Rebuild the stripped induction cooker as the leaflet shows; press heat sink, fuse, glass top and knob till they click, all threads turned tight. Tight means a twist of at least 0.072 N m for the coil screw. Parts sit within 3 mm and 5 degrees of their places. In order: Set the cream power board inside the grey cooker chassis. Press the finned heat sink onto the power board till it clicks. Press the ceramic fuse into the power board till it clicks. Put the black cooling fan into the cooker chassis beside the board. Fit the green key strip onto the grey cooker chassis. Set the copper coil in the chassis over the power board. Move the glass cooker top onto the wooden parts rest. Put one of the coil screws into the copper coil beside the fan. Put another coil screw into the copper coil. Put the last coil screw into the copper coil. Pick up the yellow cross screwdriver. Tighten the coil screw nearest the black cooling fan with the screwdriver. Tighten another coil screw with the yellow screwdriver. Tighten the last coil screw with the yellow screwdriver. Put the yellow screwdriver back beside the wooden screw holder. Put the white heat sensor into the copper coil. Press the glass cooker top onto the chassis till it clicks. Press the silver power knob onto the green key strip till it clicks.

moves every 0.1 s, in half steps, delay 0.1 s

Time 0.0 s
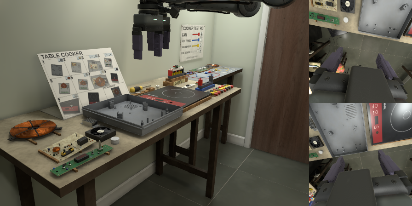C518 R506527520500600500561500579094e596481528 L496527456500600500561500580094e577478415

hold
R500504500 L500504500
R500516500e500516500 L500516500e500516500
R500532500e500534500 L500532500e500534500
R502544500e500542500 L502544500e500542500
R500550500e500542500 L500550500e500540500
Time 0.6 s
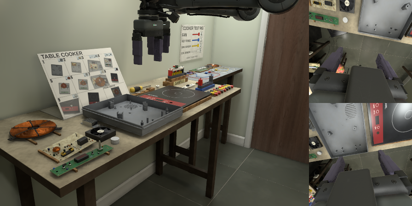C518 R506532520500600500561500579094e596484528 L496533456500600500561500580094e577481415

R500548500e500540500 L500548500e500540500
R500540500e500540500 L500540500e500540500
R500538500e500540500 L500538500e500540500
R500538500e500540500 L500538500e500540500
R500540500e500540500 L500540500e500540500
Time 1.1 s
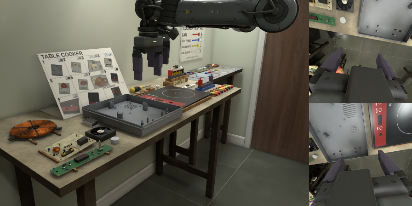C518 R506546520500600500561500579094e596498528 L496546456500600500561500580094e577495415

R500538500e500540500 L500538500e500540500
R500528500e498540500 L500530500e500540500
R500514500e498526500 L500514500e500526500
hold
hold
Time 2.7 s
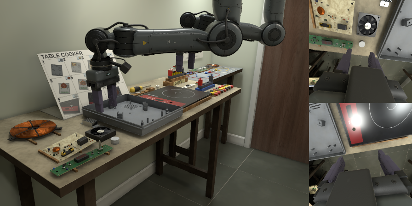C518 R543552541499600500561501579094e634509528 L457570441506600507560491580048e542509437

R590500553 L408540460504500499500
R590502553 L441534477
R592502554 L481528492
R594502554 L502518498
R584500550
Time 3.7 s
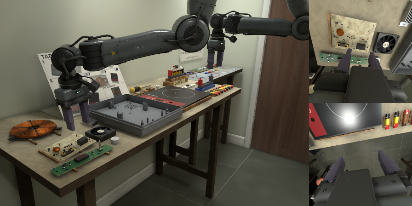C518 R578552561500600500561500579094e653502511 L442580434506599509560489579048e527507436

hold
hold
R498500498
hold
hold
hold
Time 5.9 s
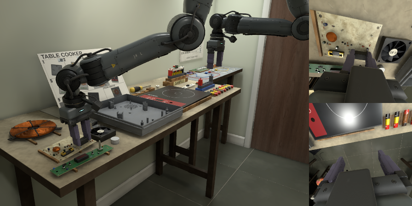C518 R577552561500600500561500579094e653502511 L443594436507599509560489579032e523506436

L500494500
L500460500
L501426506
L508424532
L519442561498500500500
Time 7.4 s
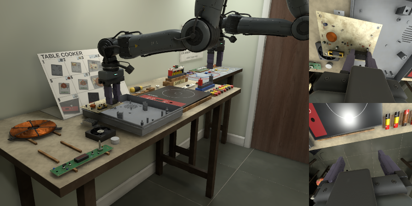C518 R577552561500600500561500579094e653502512 L462578496502600501561498579031e534508445

L527516586
L520530565500500502500
L510532534
L504524511
L500512500
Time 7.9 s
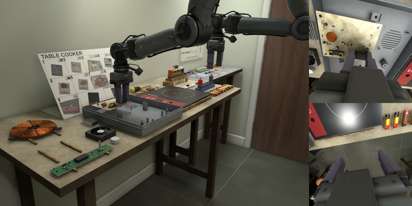C518 R577552561500600500561500579094e653502511 L467584511500600500561500579031e531505453

hold
L500500500
hold
hold
L500506500
L500512500
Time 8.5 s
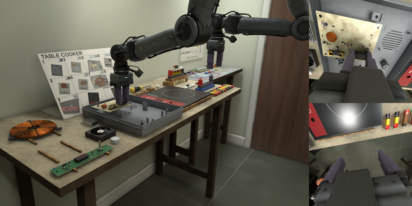C518 R577552561500600500561500579094e653502511 L467585511500600500561500579031e532505453

L500514500
L500514500
L500516500
L500514500
L500508500
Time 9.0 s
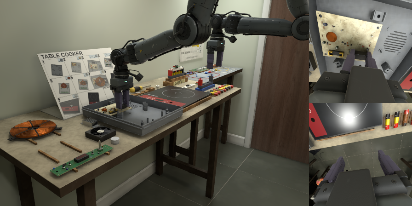C518 R577552561500600500561500579094e653502511 L467590510501600500561500579031e531505455

hold
hold
L500500500500500498500
L500502500
L498506500
L498508500
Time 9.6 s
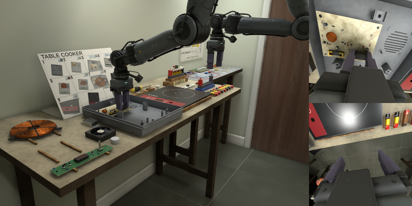C518 R577552561500600500561500579094e653502511 L467591511501600500561499579031e530504456

L500508500
L500508500
L500510500
L500510500
L500508500
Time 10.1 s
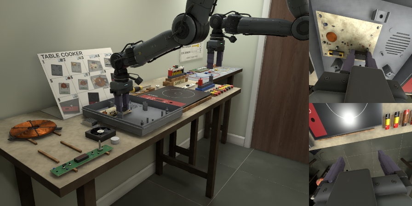C518 R577552561500600500561500579094e653502511 L467594511501600500561499579031e529504456

hold
hold
L500502498500500500510
L500502498500500500509
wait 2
L502502500
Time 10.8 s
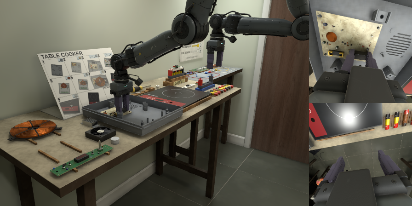C518 R577552561500600500561500579094e653502511 L467594511501600500561499579040e530504456

hold
L500498500
L500480500
L500458500
L500448500
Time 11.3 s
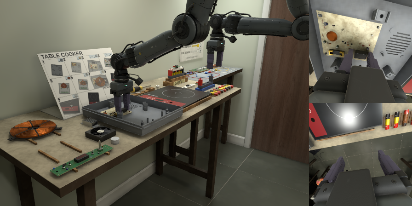C518 R577552561500600500561500579094e653502511 L467591511501600501561499579040e531505455

L500452502
L500472502
L500492500
hold
hold
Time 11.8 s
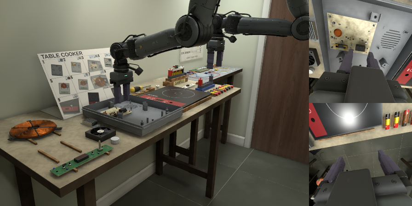C518 R577552561500600500561500579094e653502511 L467583511501600501561499579040e532505453

L500500500
hold
L500490500
L500472500
L500468500
L500484500
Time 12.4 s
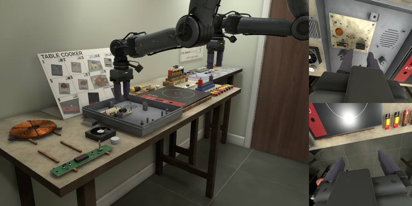C518 R577552561500600500561500579094e653502511 L467578511501600501561499579040e532506451

hold
hold
hold
B500501502
B500502510
B500505520
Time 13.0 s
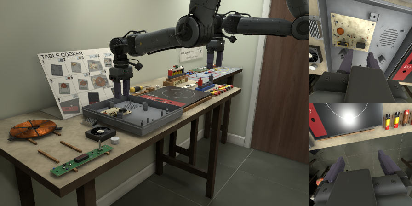C518 R576552561500600500560500580094e652502512 L466578509501600501560499580040e532506450

B500507531
B500510541
B501512550
B502514557
B502516564
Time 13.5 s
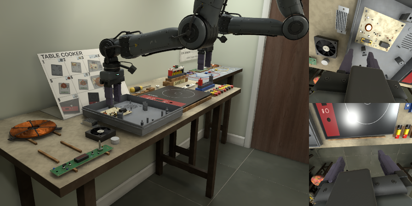C518 R558552552500600500545500589094e641502517 L459578483501600501545499589040e534506436

B503517569
B504518573
B505519576
R500500500 B506519577
L500500498 B507518577
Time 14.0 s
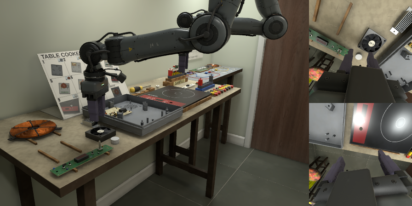C518 R532552534500600500521500598094e624502521 L454578441500600501521499598040e538506418

B506518575
B506517571
B506516566
B505515561
B504513554
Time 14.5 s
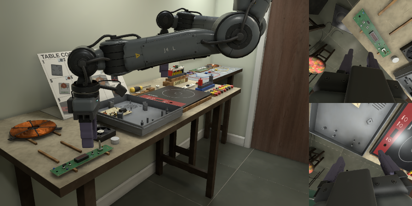C518 R508552506500600500491500600094e597502520 L461578394500600501491499600040e549506394

B504511545
B503508536
B503506526
B502504516
hold
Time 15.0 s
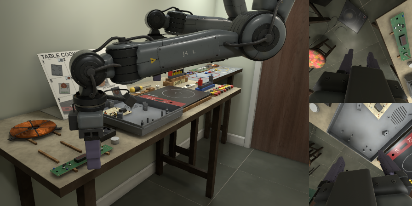C518 R501552492500600500479500598094e588502517 L468578376500600501479499598040e555506387

hold
hold
hold
hold
hold
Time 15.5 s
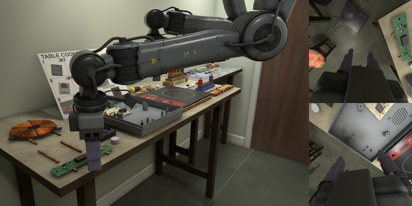C518 R501552492500600500479500598094e588502517 L468578375500600501479499598040e555506386

R494502499500498500476
R458518494500486500500
R421534489500474500500
R403538486500468500500
R403538486500466500500
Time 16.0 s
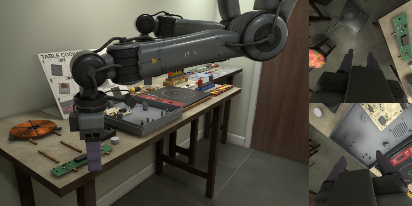C518 R489557490500600500466500594075e579506513 L468578375500600501479499598040e555506386

R405538486500468502500
R405540486500468502500
R405540486500468500500
R405538486500468500500
R405538486500468502500
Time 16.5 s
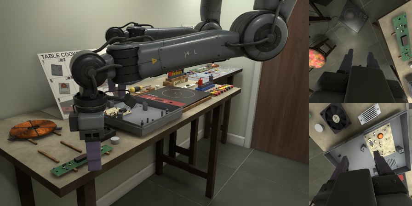C518 R460570486501600500435501576070e548509503 L468578375500600501479499598040e555506386

R405538488502468502500
R405538488502468502500
R411538487500470502500
R447532492500482502500
R484526499
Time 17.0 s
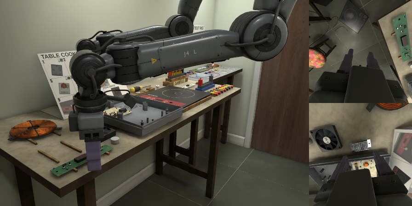C518 R436580483500600500417500556070e522503502 L467578375500600501479499598040e555506386

R504518503
hold
hold
hold
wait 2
R500500502
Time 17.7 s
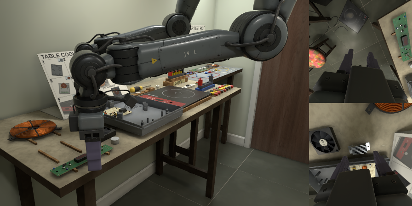C518 R437582483500600500417500556070e522503502 L468578375500600501479499598040e555506386

hold
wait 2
R503526496498500500500
R505550493
R505554495498500500500
R502550498
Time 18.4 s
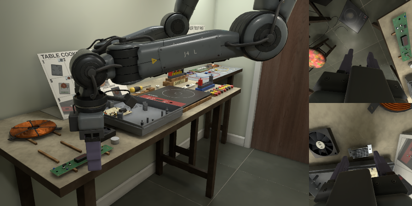C518 R438589482500600499417500556070e520502502 L468578375500600501479499598040e555506386

R500538500
R500524500
R500512500
hold
hold
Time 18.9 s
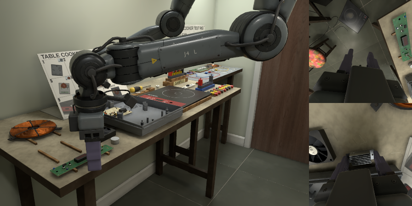C518 R438597482500600499417501556070e516500501 L468578375500600501479499598040e555506386

hold
R500500500500500500460
R500500500500500500460
R500500500500500500460
R500500500500500500460
R500500500500500500460
R500500500500500500490
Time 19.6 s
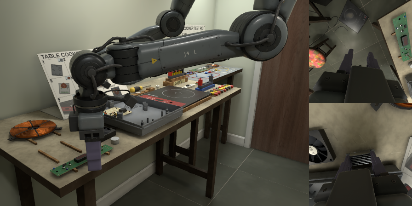C518 R438597482500600499417501556053e516500501 L468578375500600501479499598040e555506386

R500478500500500500490
R500442500500500500490
R503426507500506500500
R509432518500516500500
R513452527500532500500
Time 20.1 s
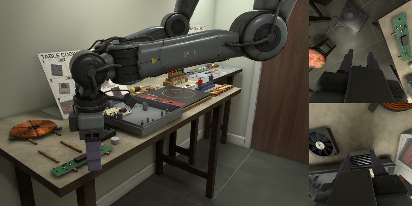C518 R438585483499600499419500559053e524504502 L468578375500600501479499598040e555506386

R514474533500550498500
R516488535500560498500
R519496540500562498500
R522500545500562498500
R520500546500562500500
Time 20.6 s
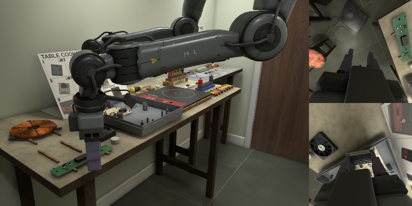C518 R442579492500600499453501588053e531506502 L468578375500600501479499598040e555506386

R520500544500560500500
R520500544500562500500
R520500544502562498500
R520500544502562498500
R519500542500562500500
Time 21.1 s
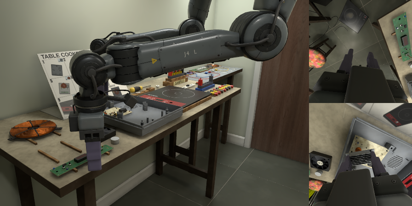C518 R449579506500600499518501598053e538508503 L468578375500600501479499598040e555506386

R516504535500560500500
R515516531500550498500
R513534529500532498500
R508542520500516500500
R503534507
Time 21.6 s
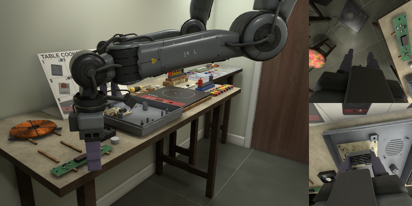C518 R453585515501600499559501581053e538508500 L468578375500600501479499598040e555506386

R500520500
hold
R500502502
hold
R500500500
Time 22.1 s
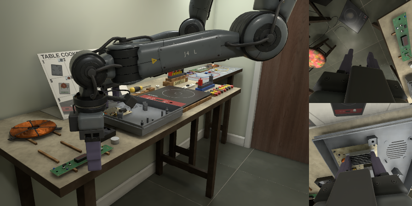C518 R453589516500600499560501580053e537508500 L468578375500600501479499598040e555506386

R502502500
R502506500
R502508498500502500500
R500508498
R500510500
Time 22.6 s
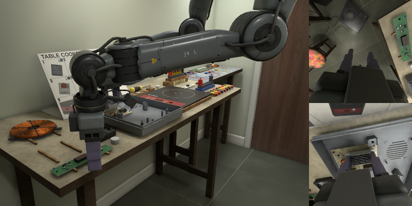C518 R454590516500600499560501580053e537508500 L468578375500600501479499598040e555506386

R500510500
R500508500
R500508500
R500508500
hold
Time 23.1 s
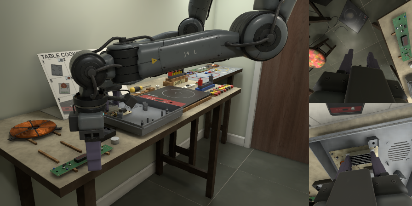C518 R454593516500600499561501580053e536507499 L468578375500600501479499598040e555506386

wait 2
R502502500
R502506500
R504508501
R504510499
R506512499
R506514499
R508516500
